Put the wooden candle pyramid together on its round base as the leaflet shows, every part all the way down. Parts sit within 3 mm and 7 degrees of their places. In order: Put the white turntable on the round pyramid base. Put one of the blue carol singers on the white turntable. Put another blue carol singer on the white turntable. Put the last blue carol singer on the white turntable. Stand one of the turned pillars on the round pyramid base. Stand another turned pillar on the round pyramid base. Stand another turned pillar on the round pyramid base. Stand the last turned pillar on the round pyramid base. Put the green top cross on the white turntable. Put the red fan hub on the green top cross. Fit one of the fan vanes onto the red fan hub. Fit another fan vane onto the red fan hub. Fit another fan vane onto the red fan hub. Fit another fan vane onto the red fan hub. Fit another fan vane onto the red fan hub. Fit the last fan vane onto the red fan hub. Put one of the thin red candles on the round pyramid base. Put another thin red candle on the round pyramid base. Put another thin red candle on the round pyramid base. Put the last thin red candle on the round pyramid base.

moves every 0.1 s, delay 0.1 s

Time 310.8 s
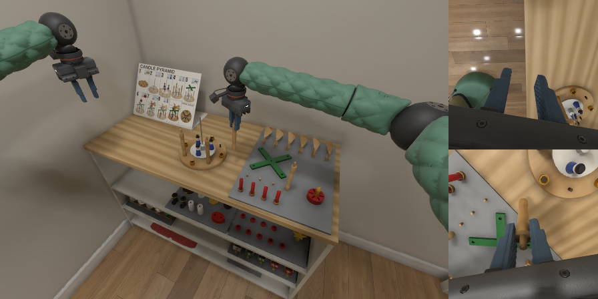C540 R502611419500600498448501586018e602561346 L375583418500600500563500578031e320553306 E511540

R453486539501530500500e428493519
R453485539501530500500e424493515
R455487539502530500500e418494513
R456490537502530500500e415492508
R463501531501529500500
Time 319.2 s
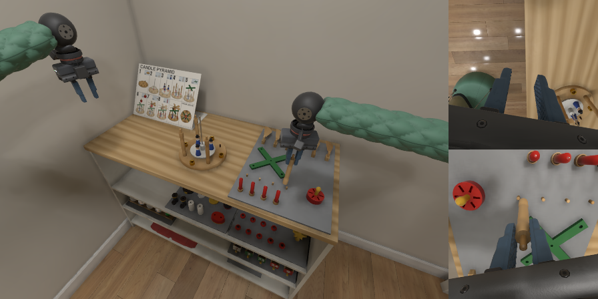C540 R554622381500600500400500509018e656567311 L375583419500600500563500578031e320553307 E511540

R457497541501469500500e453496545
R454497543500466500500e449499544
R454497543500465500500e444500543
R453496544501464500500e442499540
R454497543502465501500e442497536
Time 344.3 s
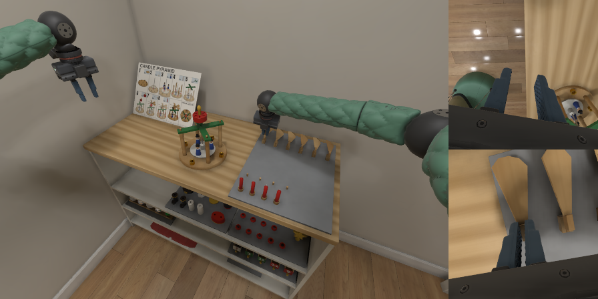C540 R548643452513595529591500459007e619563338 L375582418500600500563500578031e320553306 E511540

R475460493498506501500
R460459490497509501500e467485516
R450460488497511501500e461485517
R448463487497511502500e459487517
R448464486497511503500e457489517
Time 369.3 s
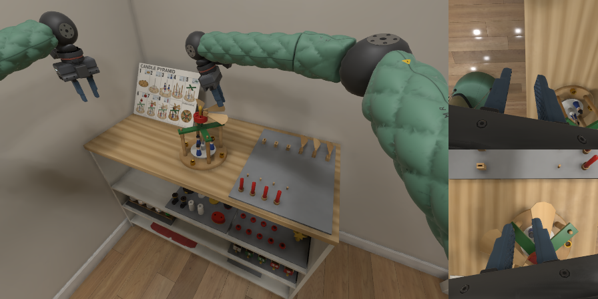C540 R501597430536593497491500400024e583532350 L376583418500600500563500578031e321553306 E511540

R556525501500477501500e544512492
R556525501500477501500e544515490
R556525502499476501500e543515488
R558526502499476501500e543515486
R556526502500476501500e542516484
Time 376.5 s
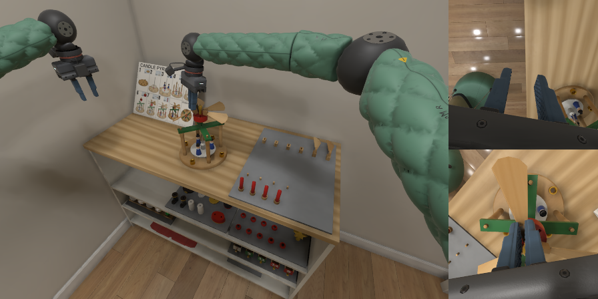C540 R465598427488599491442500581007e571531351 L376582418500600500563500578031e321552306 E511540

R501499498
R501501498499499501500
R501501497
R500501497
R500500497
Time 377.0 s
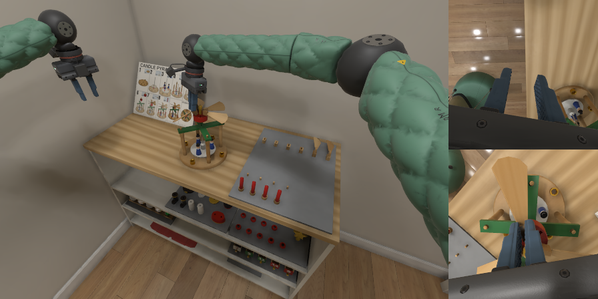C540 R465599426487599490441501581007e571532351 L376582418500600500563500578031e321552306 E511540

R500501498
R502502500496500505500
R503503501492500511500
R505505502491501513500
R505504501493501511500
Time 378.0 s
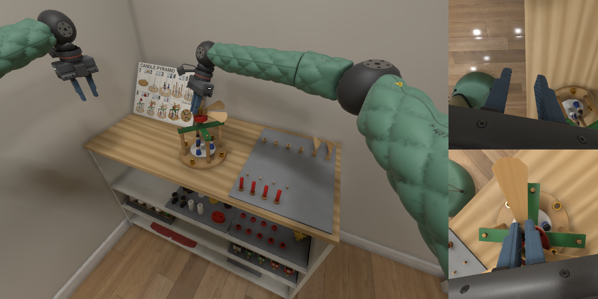C540 R466602427470593478442501581007e576543352 L376582418500600500563500578031e321552306 E511540

hold
R502498499500500500510
R501499498500500500507
hold
hold
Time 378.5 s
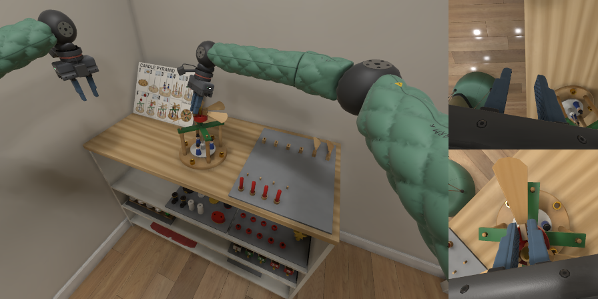C540 R466602427470593477442501581014e576543352 L376582418500600500563500578031e321552306 E511540

R501493499
R501485498e488497501
R505475498e491491500
R512466498501499500500e495486500
R527471498502497498510
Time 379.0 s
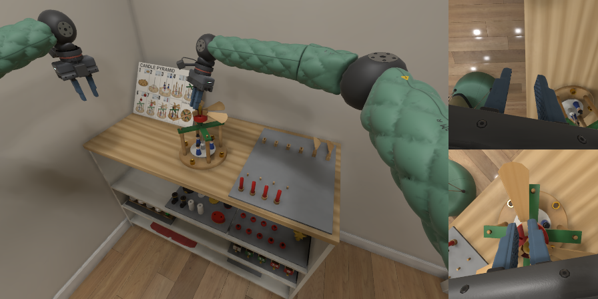C540 R468593427470593478441501581014e578537351 L376582418500600500563500578031e321552306 E511540

R544486499504496495500
R557502498505494493500e525497495
R564512499505493493500e531499492
R566516499506493493500e533501491
R565518498506493493500e533504490
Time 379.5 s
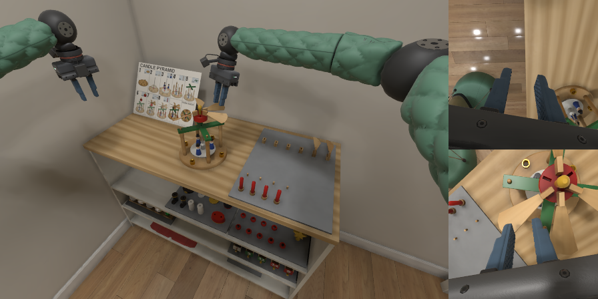C540 R498594427483597484433500574024e598532346 L376582418500600500563500578031e320552306 E511540

R567518498507493492500e533503489
R567518498507493493500e534503487
R567517499507493493500
R568517499507493493500
R565517499507493494500e530506485
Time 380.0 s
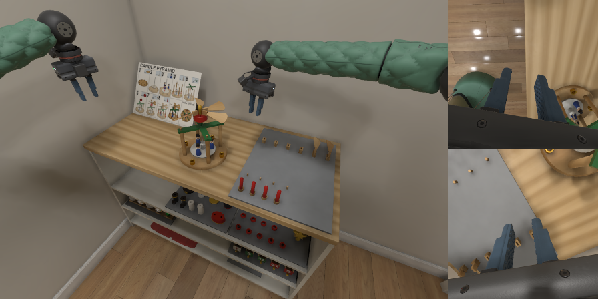C540 R534605427497600496423500564024e622533336 L375582418500600500563500578031e320552306 E511540

R566517499508493494500e531505483
R565516499508493494500e531506481
R564517499508493494500e529508481
R565517499508493494500e529510480
R567517499508493495500e530511478
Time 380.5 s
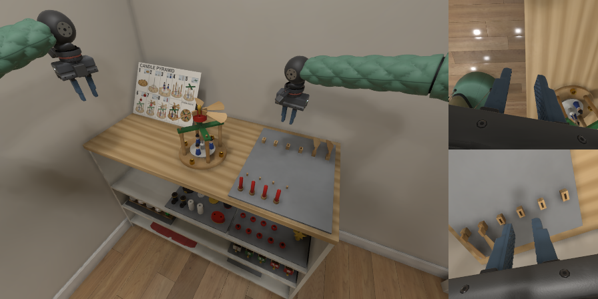C540 R570615427508599512415500553024e642534322 L375582418500600500563500578031e320552306 E511540

R563519500508493495500e527514479
R562523500509492495500e526515478
R551526500508493496500e519517484
R539532499507495497500e512521491
R524534499505497498500e503520500
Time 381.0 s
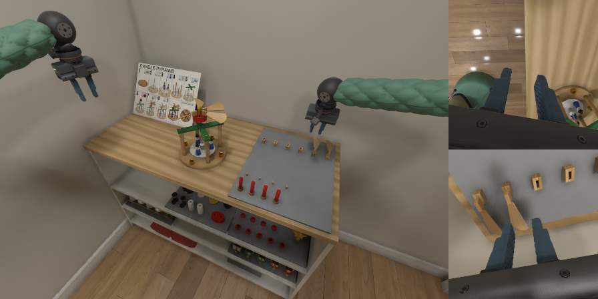C540 R599630428513595527409500542024e657541309 L375582418500600500563500578031e319553307 E511540

R513532499
R506524499
R502517498
R501507499
R501502499
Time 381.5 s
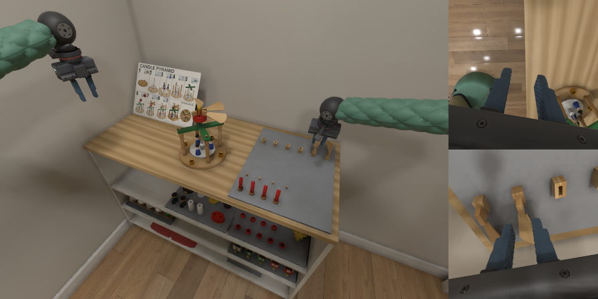C540 R602642428513595529409500541024e658547309 L375582418500600500563500578031e320553306 E511540

hold
hold
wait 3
R500499499
hold
hold
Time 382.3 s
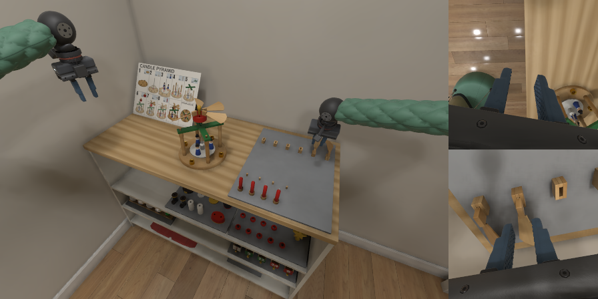C540 R602642428513595529409500541024e658547309 L375582418500600500563500578031e320553306 E511540

hold
R501504498
R501509498
R501511498
R501509499
R501506499e492505509
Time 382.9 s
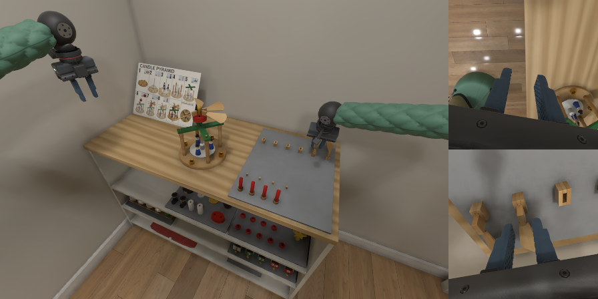C540 R602647428513595529409500541024e657549310 L375582418500600500563500578031e320553306 E511540

R500503499500500500476
hold
hold
R501499498
R501498498
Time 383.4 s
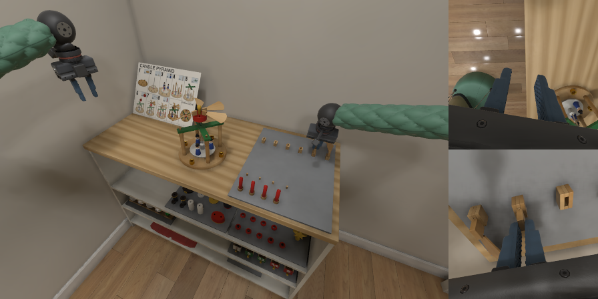C540 R602647428513595529409500541007e657549310 L375582418500600500563500578031e320552306 E511540

R501491499
R499482499
R492473499500499500500
R482469499500498500500e490489510
R466469501500494500500e484489516
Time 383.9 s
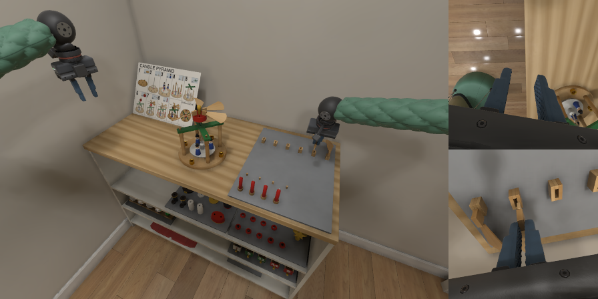C540 R598638428513595529408500540007e656544310 L375582418500600500563500578031e319552306 E511540

R451470503499489500500e478489521
R443471503498485500500e474490524
R441470503498483501500e473491524
R443469502498482501500e473492523
R443469501498481501500e471494524
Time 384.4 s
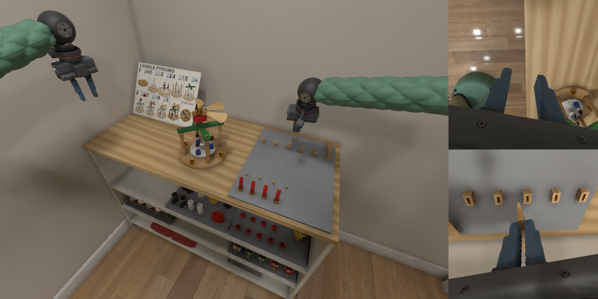C540 R569622430504596529401501513007e646536320 L375582418500600500563500578031e320552306 E511540

R442469501498480501500e468494525
R442469502498481500500e465496526
R441469503498481500500e462494526
R443470502498481500500e461494525
R442469501498481500500e459496525
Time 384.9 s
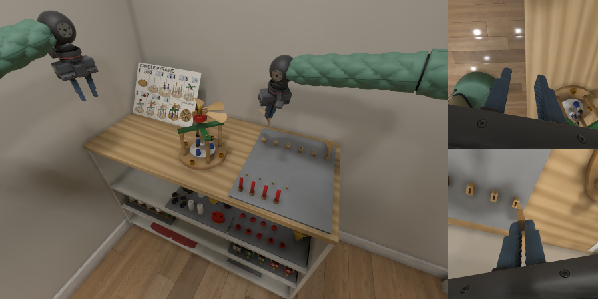C540 R536606432494597524403500476007e630530331 L375582418500600500563500578031e320552306 E511540

R442469502499481500500e457496524
R444470501499481500500
R443468501498481499500
R442468501498481499500e447497523
R441469502499481499500e444496521
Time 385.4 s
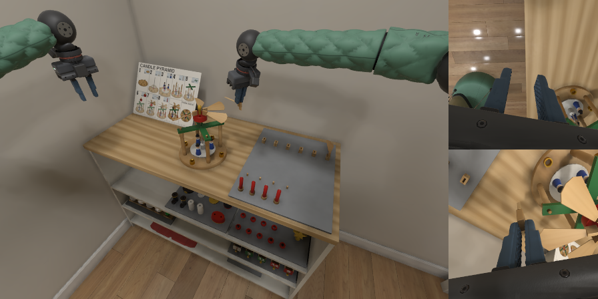C540 R504590433488598517418500443007e608526341 L375582418500600500563500578031e320552306 E511540

R443469502499481499500e443498519
R443470501499481499500e440500518
R446473500499482499500e441501515
R451480500499482499500e443504512
R459496500499481499500e448512511
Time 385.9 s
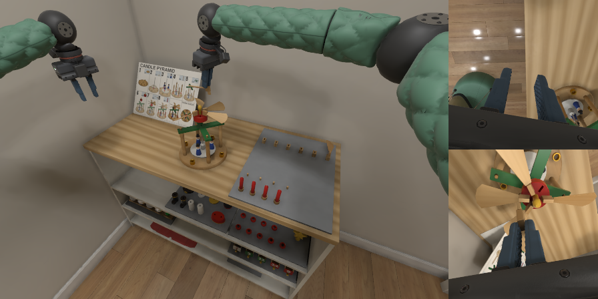C540 R474576434486599509443500418007e581523348 L376582418500600500563500578031e321552306 E511540

R468513500500483499500e456519510
R480530500500488499500
R492538499500494499500
R499535499
R501528498e489521504
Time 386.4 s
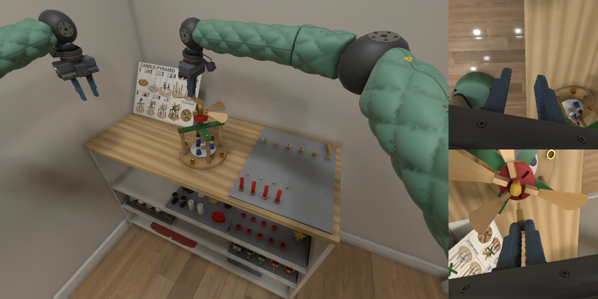C540 R464591435486599506460500408007e572533351 L376582418500600500563500578031e321552306 E511540

R501518498e489515503
R500512498e489513502
R500504498
hold
hold
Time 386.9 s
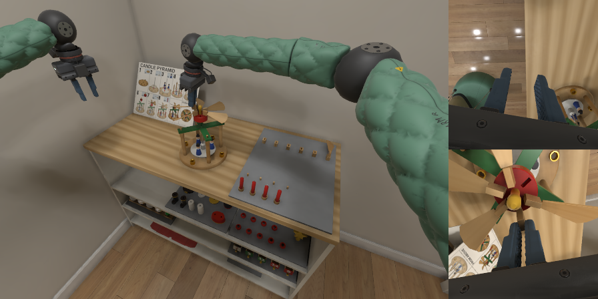C540 R464598435486599506460500409007e572535351 L376582418500600500563500578031e321552306 E511540

hold
hold
hold
R502498498
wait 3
R501499499500500501500
R501500499
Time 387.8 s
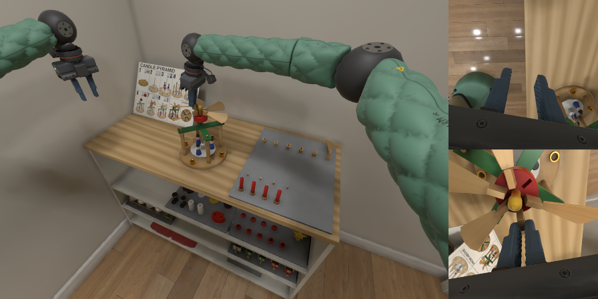C540 R464598435486599506460500409007e572535351 L376582418500600500563500578031e321552306 E511540

R500501499499500501500
R500501499
R499501500
R500501500501500501500
R502502498503500506500
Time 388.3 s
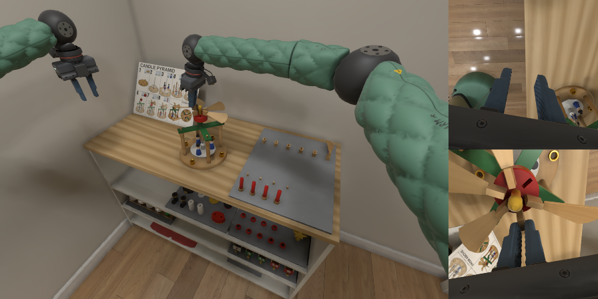C540 R464599435485599505460498409007e572537352 L376582418500600500563500578031e321552306 E511540

R505503497506500512500
R506503497506500514500
R505503497505500513500e520519498
R502502497503500508500e507515500
hold
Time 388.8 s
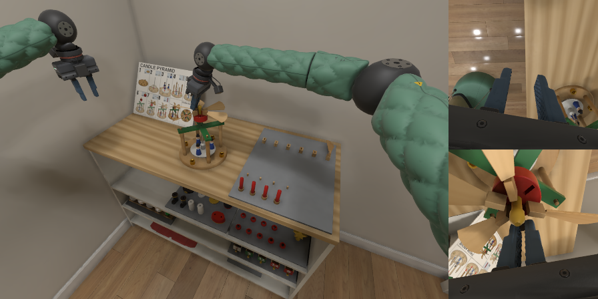C540 R465601434466593514460498408007e586543350 L376582418500600500563500578031e320552306 E511540

hold
hold
hold
R502498499501500500510
R502498499501500500507
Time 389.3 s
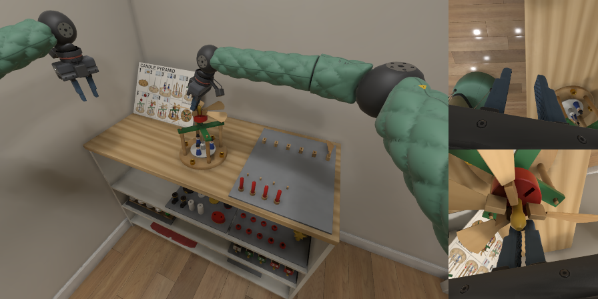C540 R465602434465593514460499408007e587544350 L376582418500600500563500578031e321552306 E511540

R501498498500500500500
hold
hold
R501493499
R501484499
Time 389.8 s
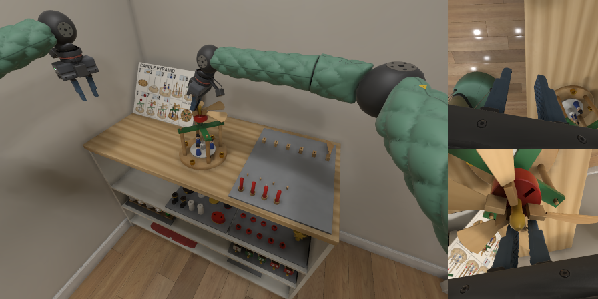C540 R465602434465593514460499408014e587544350 L376582418500600500563500578031e321552306 E511540

R506473498500499500500
R514466497500498499500e499488499
R530472495499493497500e508490497
R546488492498487494510e517499495
R558503492498483493500e522507495
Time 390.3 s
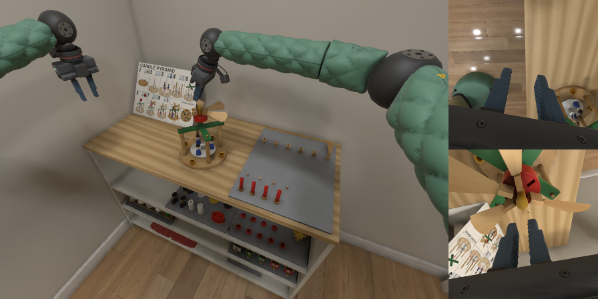C540 R475589433467594511467499406014e595537348 L376582418500600500563500578031e321553306 E511540

R565512492498481492500e526510493
R567516491498481491500e526510492
R567517491499481491500e525510492
R566516491500480491500e526508490
R568516491501480490500e526507489
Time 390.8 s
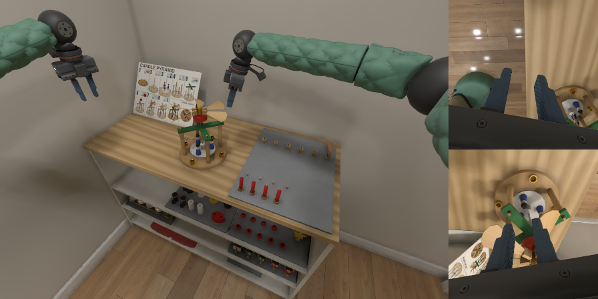C540 R509597429480598499502500400024e614539340 L375582418500600500563500578031e320552306 E511540

R567516491501481490500e525506488
R566516493501481491500e523504488
R568516494502480491500e526503485
R568516493503481491500e527505484
R566516493504481492500e528507482
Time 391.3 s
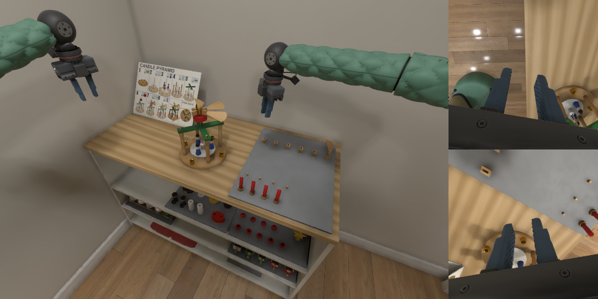C540 R545606426498600499538500408024e633540330 L375582418500600500563500578031e320552306 E511540

R565515494505481492500e528506480
R567516494505480492500e529507478
R566515494505480493500e528507478
R567516495506481493500e529508475 Le505503509
R566516495507481494500e529511473
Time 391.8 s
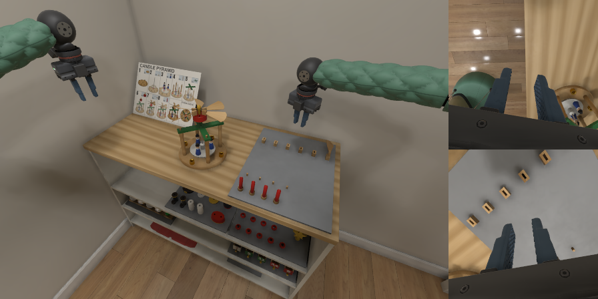C540 R581616424511599510569500428024e652542314 L375582418500600500563500578031e320553306 E511540

R562517495507481495500e528512471
R559520496508481495500e526513471
R549526497507484496500e519515478
R534532497505488497500
R521534498503493498500
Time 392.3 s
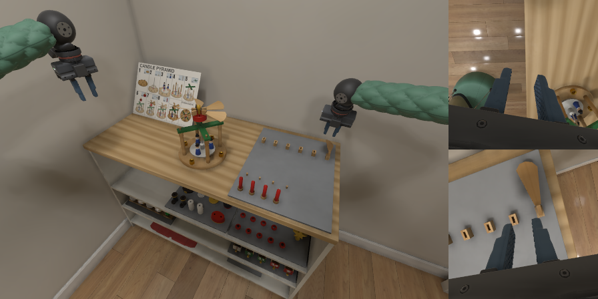C540 R611627422513596527589500455024e666547299 L374581419500600500563500578031e319553307 E511540

R512531498502497499500
R504523499
R502514498
R501507498
hold
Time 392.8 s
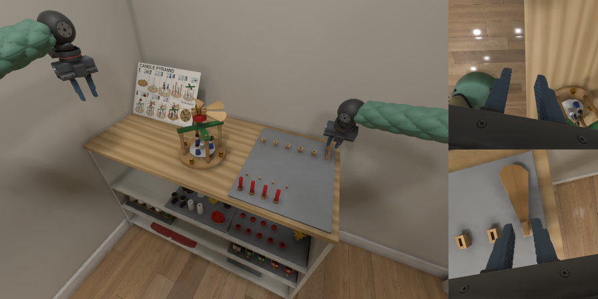C540 R616641422513595529591500459024e667553298 L374582418500600500563500578031e320553307 E511540

hold
hold
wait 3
R500499499
hold
R500499499
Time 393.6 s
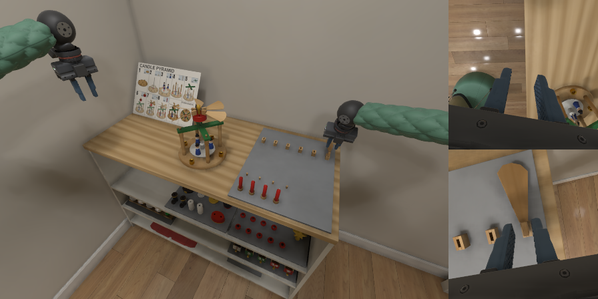C540 R616642422513595529591500459024e667553298 L375581419500600500563500578031e320553307 E511540

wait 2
R501504499
R501509499
R501511499
R501510499
R500507499e493504509
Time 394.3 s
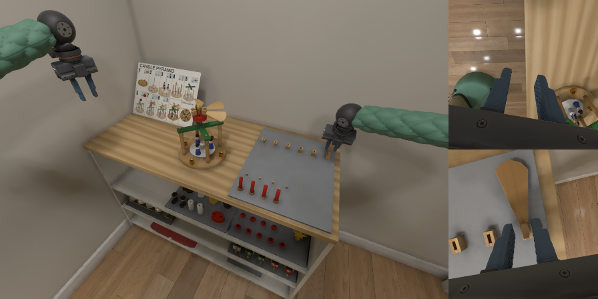C540 R616646422513595529591500459024e666556299 L375581419500600500563500578031e320553307 E511540

R500504498500500500476
hold
hold
hold
R501496500
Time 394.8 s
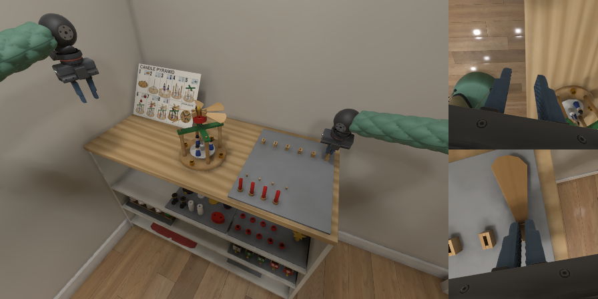C540 R616649422513595529591500459007e666557299 L375583419500600500563500578031e319554307 E511540

R501490500
R500482500
R493475499500501500500
R482470499500503500500
R466470499500509501500e483488521
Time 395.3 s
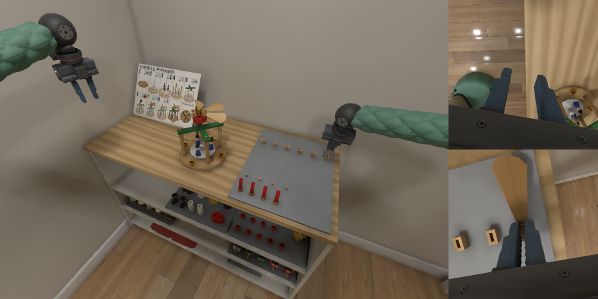C540 R613641422514595529591500458007e666553300 L374583418500600500563500578031e319554306 E511540

R452472500499517501500
R444473500498524501500
R443471499498529501500
R443472498498532501500e458491542
R442471498498532502500e455488541
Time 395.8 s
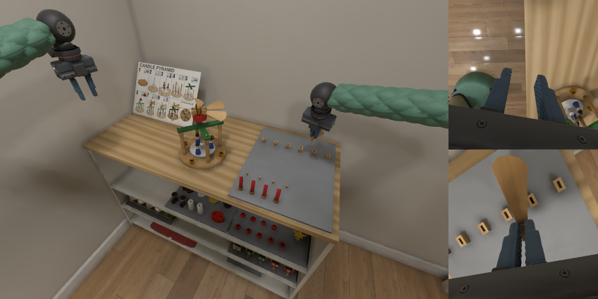C540 R586625422522596520567500425007e651544316 L375581419500600500563500578031e320553307 E511540

R443472498499531502500
R443473498499532502500
R443472499499532502500e452496534
R443472499500531502500e450493532
R443472499500531502500e450495529
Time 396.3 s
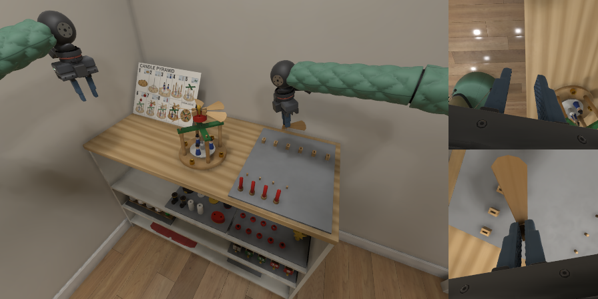C540 R554611422526597503512500401007e628539333 L375582418500600500563500578031e320554306 E511540

R441472498500531502500e448498528
R442472499500531502500e448496525
R443473499501531502500
R442472499501531502500
R440472499502532502500e447497518
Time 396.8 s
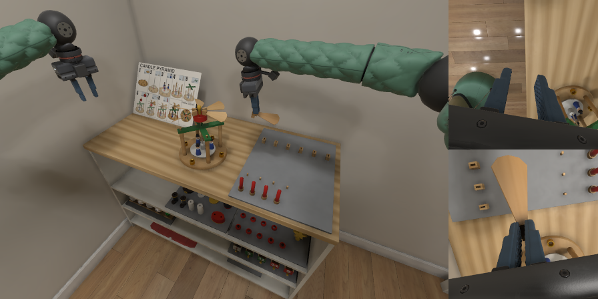C540 R522596422520597490454500411007e605535344 L375582418500600500563500578031e320553306 E511540

R440471500502532502500e447494515
R442472500502531502500e446495514
R443474500502531502500e446495512
R446478500502530502500e449497509
R452486500502530501500e453501507
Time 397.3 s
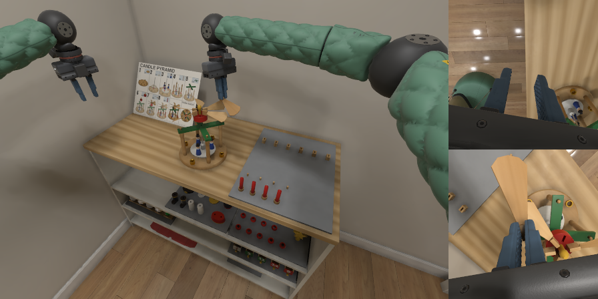C540 R489582423509598484412500453007e580530349 L376582418500600500563500578031e321553306 E511540

R463500499502526501500e463507506
R474517499502520501500
R484530499501513501500
R493532500501506500500
R498529499501502500500
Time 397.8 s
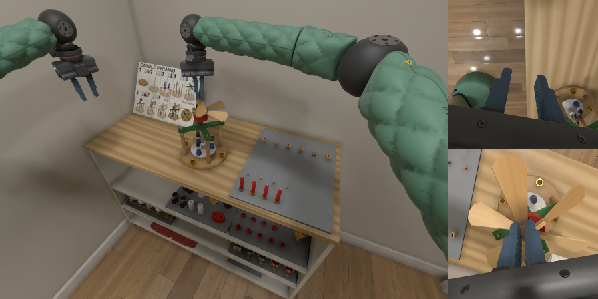C540 R473589423502599484401500489007e572535352 L376582418500600500563500578031e321553307 E511540

R500519498e489514503
R501511497
R501503498
hold
hold
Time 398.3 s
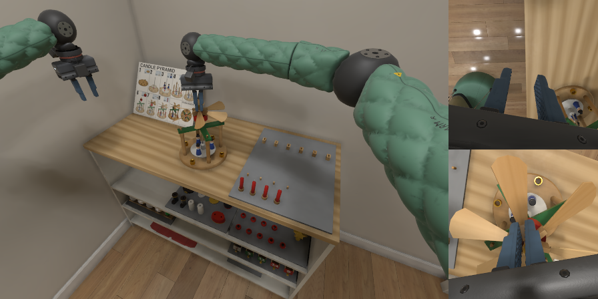C540 R473597423502599485401500490007e572538352 L376582418500600500563500578031e321553306 E511540

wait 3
R501498498
hold
hold
R502500499499500500500
R502502499498500499500
